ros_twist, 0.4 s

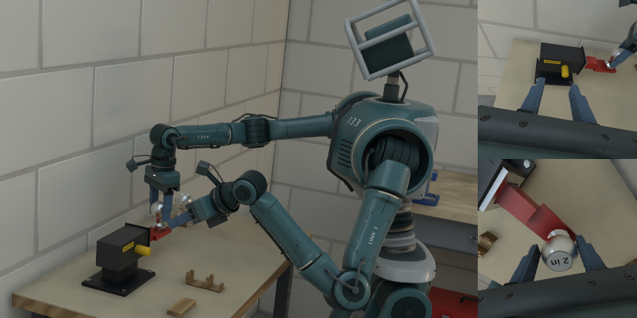R 589 -25 123, -1 1 -100, 59 -80 -1, 58. L 514 242 200, 71 -41 -57, -50 -87 1, 40. Base. Camera 399 1773 733, 0 -97 -24, -100 -2 9

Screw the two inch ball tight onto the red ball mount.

right_twist: {linear: {x: 0.000, y: -0.001, z: 0.002}, angular: {x: 0.01, y: -0.04, z: 2.07}}
right_gripper: {position: 0.058}
left_twist: {linear: {x: 0.000, y: 0.000, z: 0.000}, angular: {x: 0.00, y: 0.00, z: 0.00}}
left_gripper: {position: 0.040}
cmd_vel: {linear: {x: 0.000, y: 0.000}, angular: {z: 0.000}}
